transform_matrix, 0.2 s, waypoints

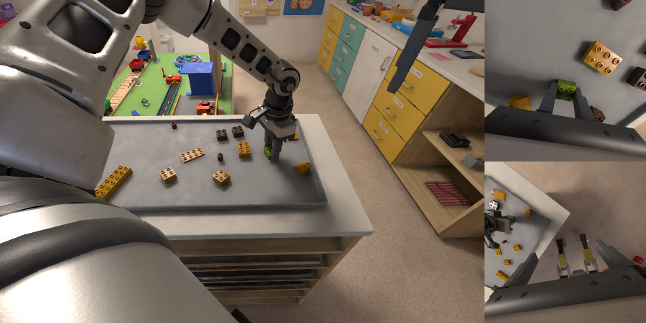R 404 8 317, 0 0 -100, 0 -100 0, 110. L 488 270 23, 0 0 -100, 45 89 0, 30. Base. Head 40 46. Camera 102 52 429, 53 45 -72, 64 -76 0
right matrix: 1.000 0.000 0.000 0.404 0.000 -1.000 0.000 0.008 0.000 0.000 -1.000 0.317; gripper: 0.110
left matrix: -0.891 0.454 0.001 0.488 0.454 0.891 0.000 0.270 -0.001 0.000 -1.000 0.023; gripper: 0.030
base: 0.000 0.000 0.000
head: 0.701 0.800

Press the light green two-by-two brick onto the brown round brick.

right matrix: 1.000 0.000 0.000 0.403 0.000 -1.000 0.000 0.008 0.000 0.000 -1.000 0.317
left matrix: -0.892 0.451 0.002 0.488 0.451 0.892 0.002 0.270 -0.001 0.002 -1.000 0.043; gripper: 0.000
head: 0.698 0.800
